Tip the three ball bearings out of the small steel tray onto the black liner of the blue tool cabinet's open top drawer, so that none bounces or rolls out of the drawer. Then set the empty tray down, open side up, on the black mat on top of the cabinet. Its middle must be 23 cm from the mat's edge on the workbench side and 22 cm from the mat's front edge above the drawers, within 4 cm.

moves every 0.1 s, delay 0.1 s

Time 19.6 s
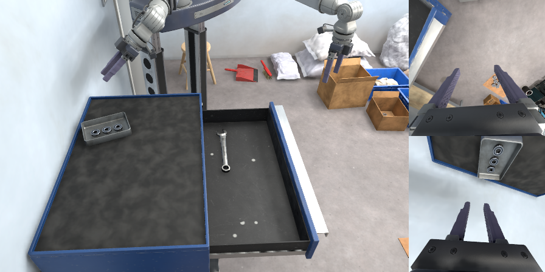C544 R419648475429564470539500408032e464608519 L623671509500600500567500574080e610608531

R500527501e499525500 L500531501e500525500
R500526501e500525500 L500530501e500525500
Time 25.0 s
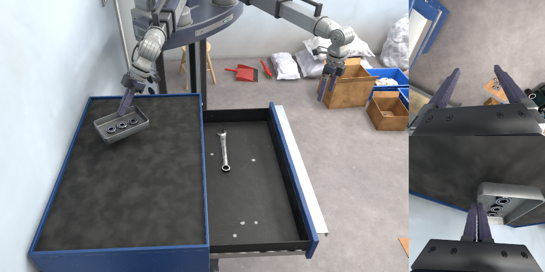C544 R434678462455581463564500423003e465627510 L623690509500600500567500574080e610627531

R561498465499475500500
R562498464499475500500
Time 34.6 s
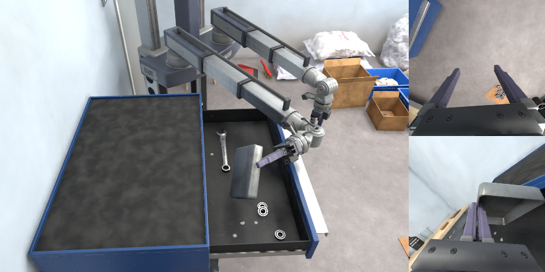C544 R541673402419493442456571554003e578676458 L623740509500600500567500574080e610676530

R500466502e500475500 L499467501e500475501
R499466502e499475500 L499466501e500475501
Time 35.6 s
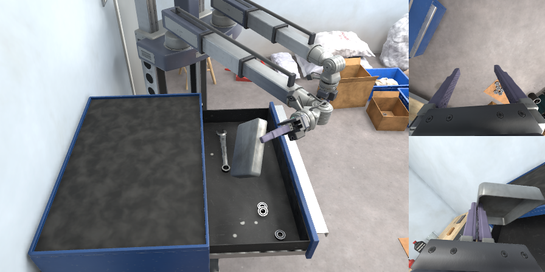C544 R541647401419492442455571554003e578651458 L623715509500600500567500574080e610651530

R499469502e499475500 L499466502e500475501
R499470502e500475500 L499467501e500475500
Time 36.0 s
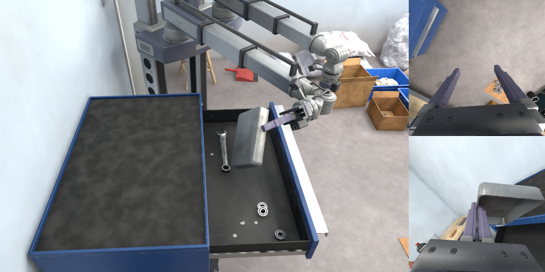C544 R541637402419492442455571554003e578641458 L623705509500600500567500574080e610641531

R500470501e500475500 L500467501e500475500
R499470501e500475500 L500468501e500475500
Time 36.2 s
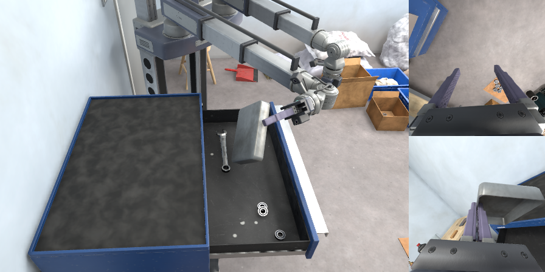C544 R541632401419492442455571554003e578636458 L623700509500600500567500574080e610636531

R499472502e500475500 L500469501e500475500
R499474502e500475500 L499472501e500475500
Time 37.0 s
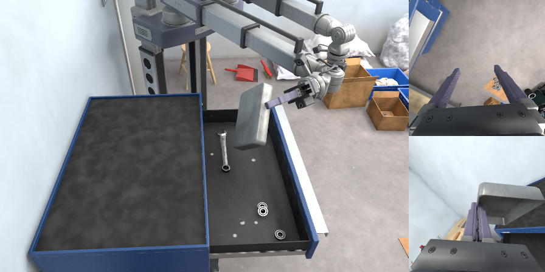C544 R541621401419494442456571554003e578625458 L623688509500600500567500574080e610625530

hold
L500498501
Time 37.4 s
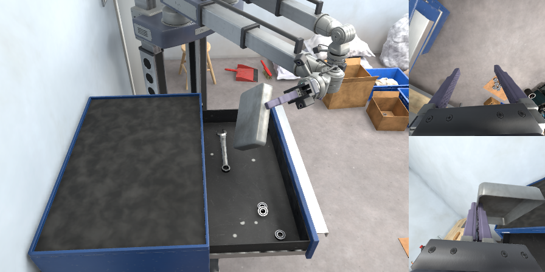C544 R541622401419494442456571554003e578625458 L623688509500600500567500574080e610625531

R493517503498499487500
R487531504496499479500
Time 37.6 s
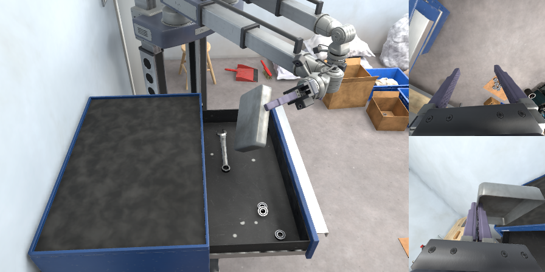C544 R540625402419499441461575553003e577625459 L623688509500600500567500574080e610625531

R482540504495499473500
R479543504495499470500
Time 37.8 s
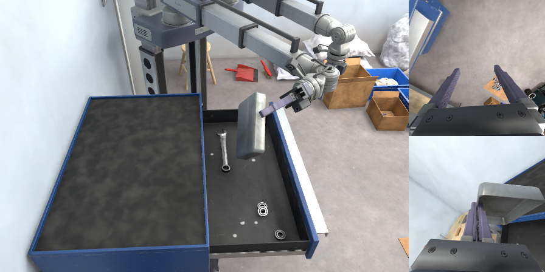C544 R537633402420511441474582550003e573625460 L623688509500600500567500574080e610625531

R477542504494500470500
R475540505494502470500
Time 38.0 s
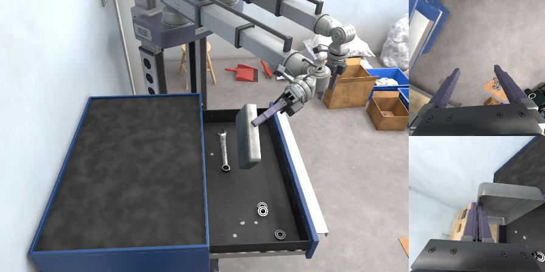C544 R533641402424525440492588547003e566625461 L623688509500600500567500574080e610625531

R474538505494503470500
R472536505495503470500
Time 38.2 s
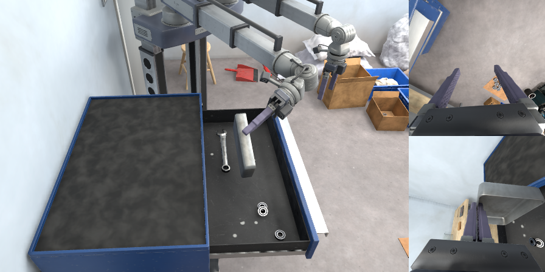C544 R528649403429538440510589543003e559625462 L623688509500600500567500574080e610625531

R470534505494504470500
R468531505494505470500
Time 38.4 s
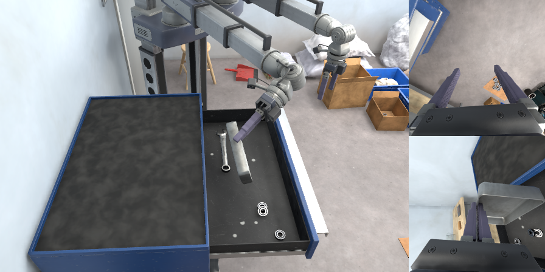C544 R522656404437549440529587540003e550625464 L623688509500600500567500574080e610625531

R468529505495507470500
R467526506495507470500
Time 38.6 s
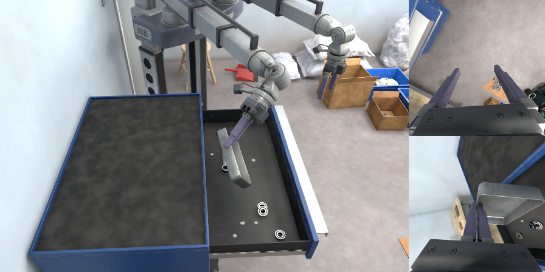C544 R516662404445559440548581535003e540625465 L623688509500600500567500574080e610625531

R466523506495508471500
R464520506495509471500
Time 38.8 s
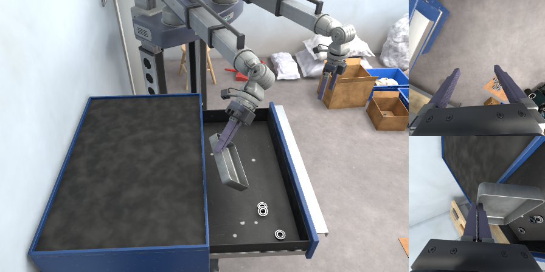C544 R510667405455566441565570529003e529625466 L623688509500600500567500574080e610625531

R463518506496509471500
R463515506497510471500
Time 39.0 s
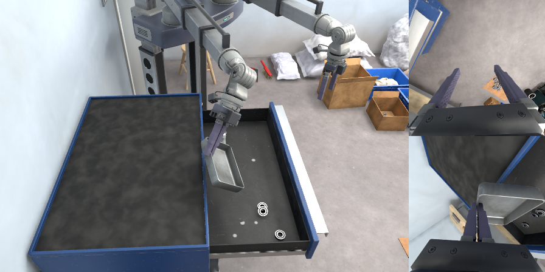C544 R502671406465573441579557523003e517625467 L623688509500600500567500574080e610625531

R462512507497510471500
R460509507497511471500
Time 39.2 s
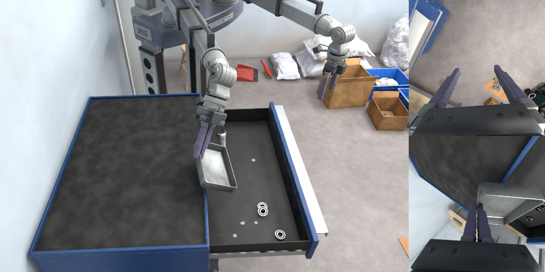C544 R495674407475578442590541516003e505625468 L623688509500600500567500574080e610625531

R458506507498511472500
R455503506498512473500
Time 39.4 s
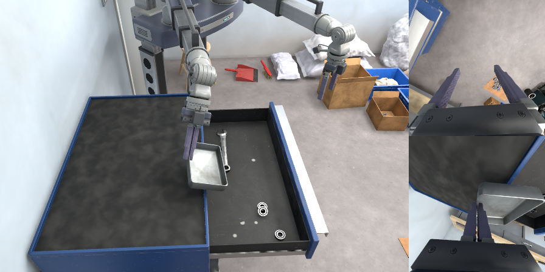C544 R487676408486580442597523509003e492625469 L623688509500600500567500574080e610625531

R450501506499511478500
R443499505499509486500
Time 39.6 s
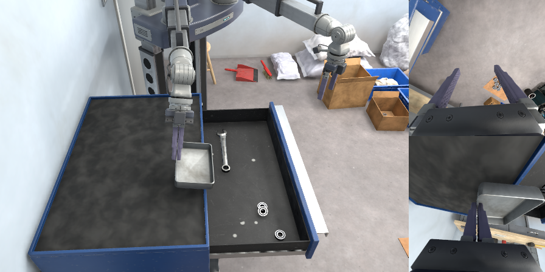C544 R478676409495581442600507501003e479625470 L623688509500600500567500574080e610625531

R437498504500506493500
R433497503500505497500
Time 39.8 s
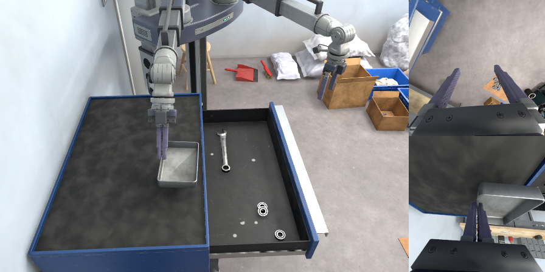C544 R465676409497582442600501497003e468625471 L623688509500600500567500574080e610625531

R432497503500505499500
R431497503500505500500
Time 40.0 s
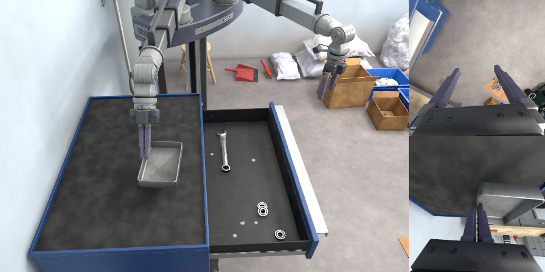C544 R452676410496582442600500493003e457625471 L623688509500600500567500574080e610625531

R440497503500504500500
R457497502500503500500
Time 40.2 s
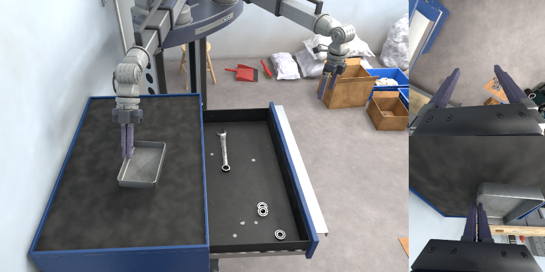C544 R439676410494582442600500491003e447625471 L623688509500600500567500574080e610625531

R477497502
hold
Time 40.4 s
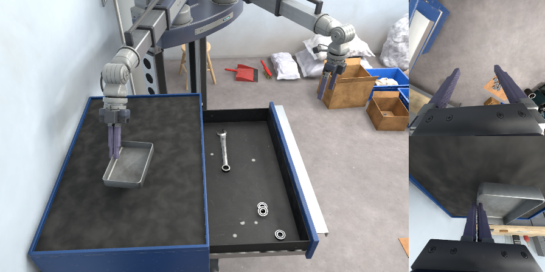C544 R434676410494582442599500489003e443625471 L623688509500600500567500574080e610625531

R498497502
hold
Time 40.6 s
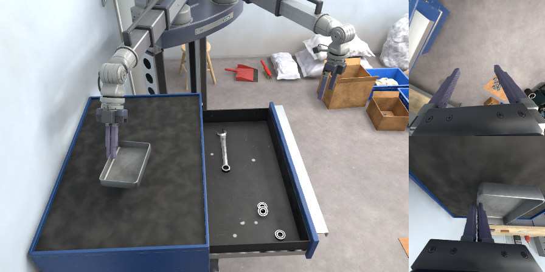C544 R433676410493582443599501489003e443625471 L623688509500600500567500574080e610625531

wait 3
R502498500
hold
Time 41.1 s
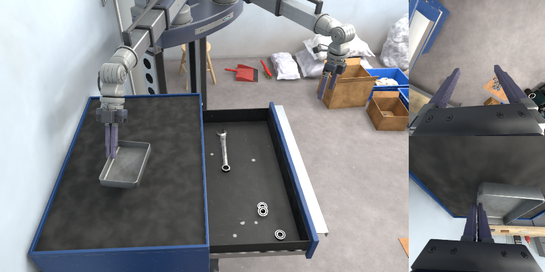C544 R433676410493582443599501489003e443625471 L623688509500600500567500574080e610625531

hold
hold
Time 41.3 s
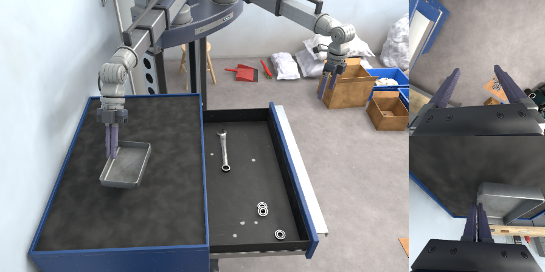C544 R434676410493582443599501489003e443625470 L623688509500600500567500574080e610625531

hold
R500502502e500505501 L500504501e500505500
R500511502e500514501 L500513501e500514500
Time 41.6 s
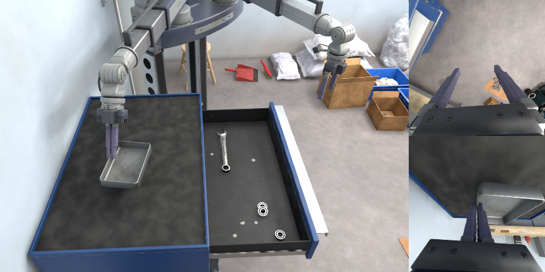C544 R434677410493582443599501489003e443625470 L623688509500600500567500574080e610625531

R500520501e500521500 L500522501e500521500
R501526501e500525498 L500527501e500525500
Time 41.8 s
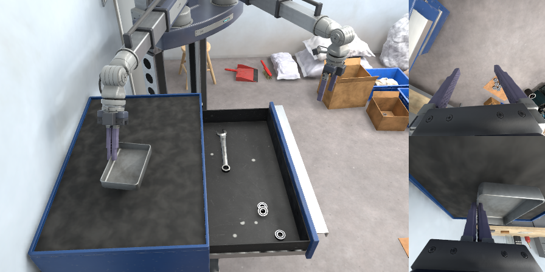C544 R433681410493582443599501489003e443629471 L623692509500600500567500574080e610629531

R501526501e500525498 L501528501e500525500
R501523502e500525501 L501524501e500525500
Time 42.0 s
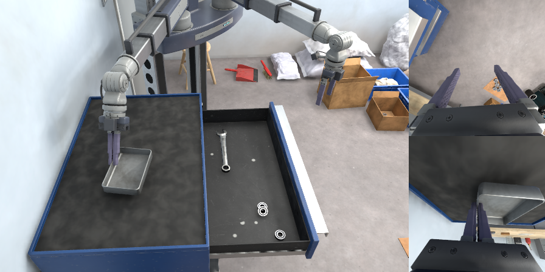C544 R434686410493582443599501489003e443634470 L623697509500600500567500574080e610634531

R500515501e500519502 L501517501e500519500
L500508501
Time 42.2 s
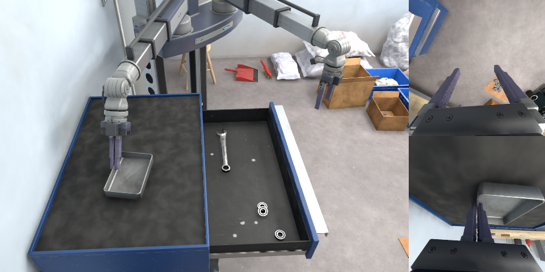C544 R434690410494581442599500489003e443639471 L623701509500600500567500574080e610639531

R500499502
hold
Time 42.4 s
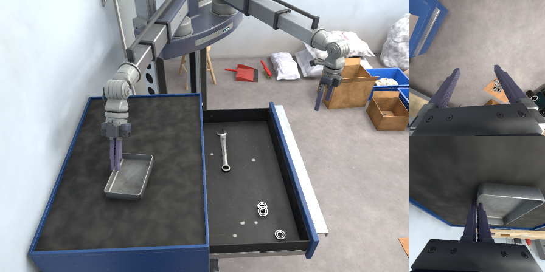C544 R434690410494581442599500489003e443639471 L623702509500600500567500574080e610639531

L500499501
hold
R500498501500500500500
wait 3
R500498501500500500514
hold
hold
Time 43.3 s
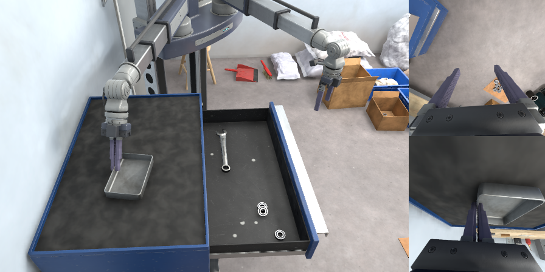C544 R434690410494581442599500489003e443639471 L623702509500600500567500574080e610639531

hold
hold
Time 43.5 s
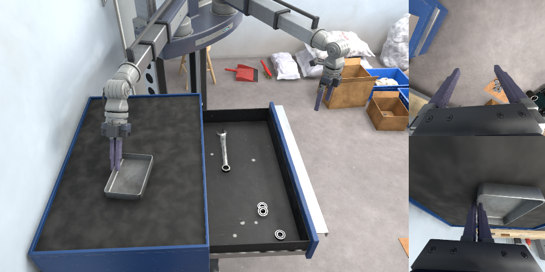C544 R434690410494581442599500489012e443639471 L623702509500600500567500574080e610639531

R501498501
R501498501500500500514
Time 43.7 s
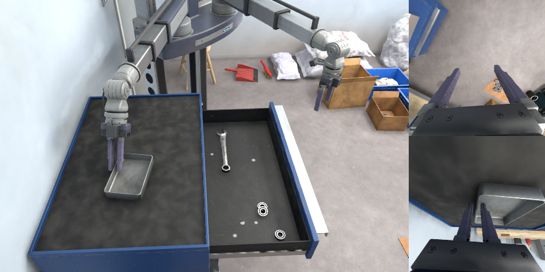C544 R433690410494581442599500489017e443639471 L623702509500600500567500574080e610639531

R501497501499500500500
R501494503497500501500
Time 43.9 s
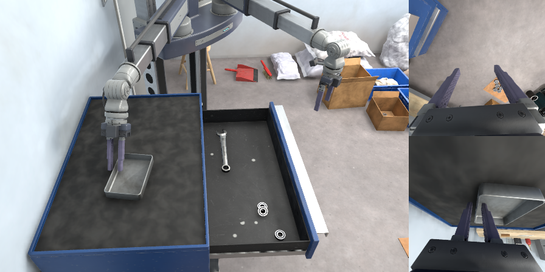C544 R434690410494581442599500489030e443639471 L623702509500600500567500574080e610639531

R501488507493500501500
R502481513488500502500
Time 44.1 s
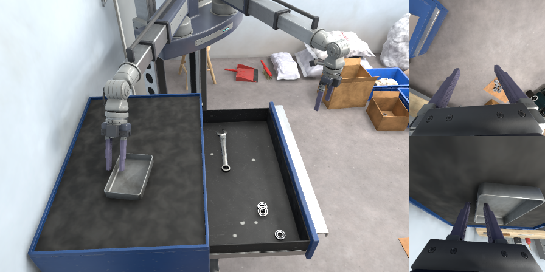C544 R434689410493580440599500489031e443639474 L623702509500600500567500574080e610639531

R502475520485500502500
R504473527484500502500
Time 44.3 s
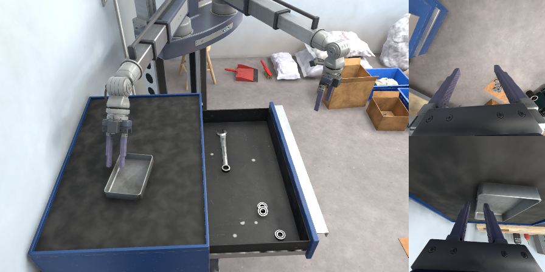C544 R434686413492574433599500489031e444639482 L623702509500600500567500574080e610639531

R504477534486500501500
R505482541490500501500
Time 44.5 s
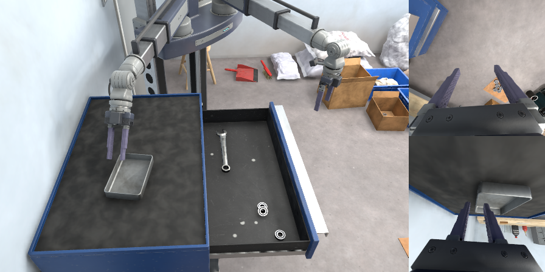C544 R435681418492567426599500489031e445639492 L623702509500600500567500574080e610639531

R505488545494500501500
R506494548
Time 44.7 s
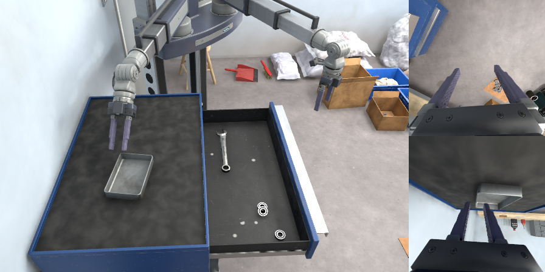C544 R435678426491562422599500489031e447639502 L623702509500600500567500574080e610639531

R506497548
R506499549
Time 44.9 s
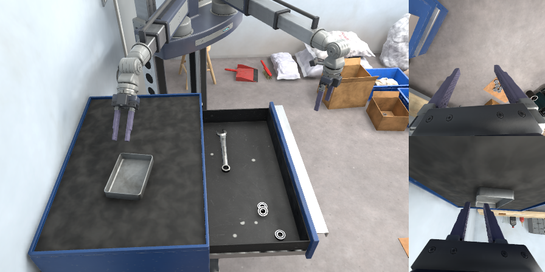C544 R436678435491561421599500489031e448639511 L623702509500600500567500574080e610639531

R505499542
R504499530
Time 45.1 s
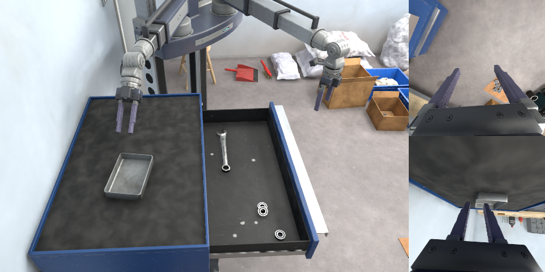C544 R437678445491561421599500489031e449639520 L623702509500600500567500574080e610639531

R502499516
hold
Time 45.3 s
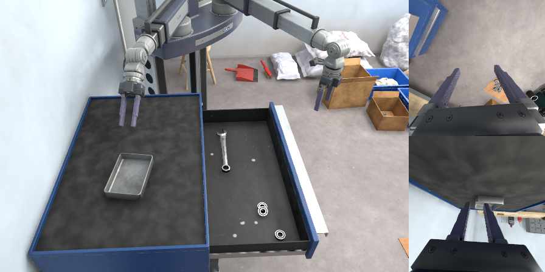C544 R438678450491561421599500489031e450639524 L623702509500600500567500574080e610639531

hold
hold
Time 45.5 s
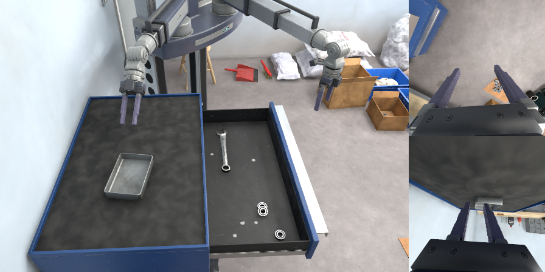C544 R438678450491561422599500489031e450639524 L623702509500600500567500574080e610639531

hold
hold
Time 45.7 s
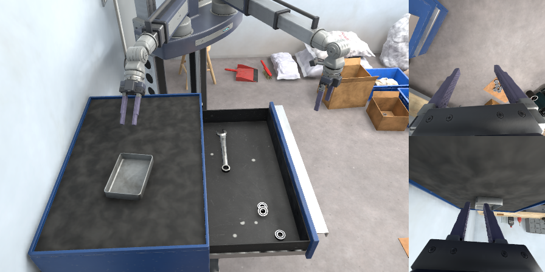C544 R438678450491561422599500489031e450639524 L623702509500600500567500574080e610639531

hold
hold
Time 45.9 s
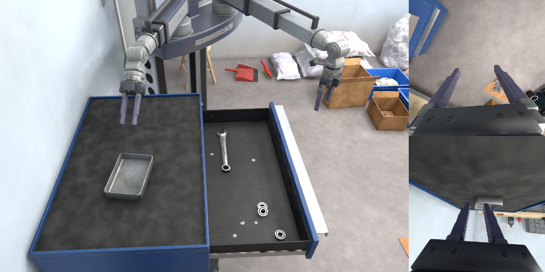C544 R438678450491561422599500489031e450639524 L623702509500600500567500574080e610639531

hold
hold
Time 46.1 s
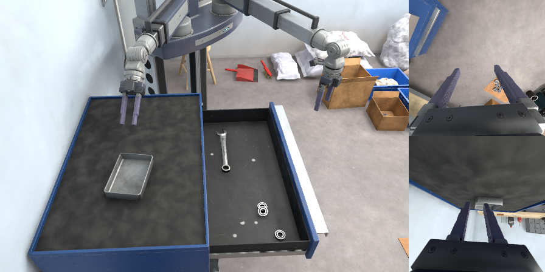C544 R438678450491561422599500489031e450639524 L623702509500600500567500574080e610639531

hold
hold
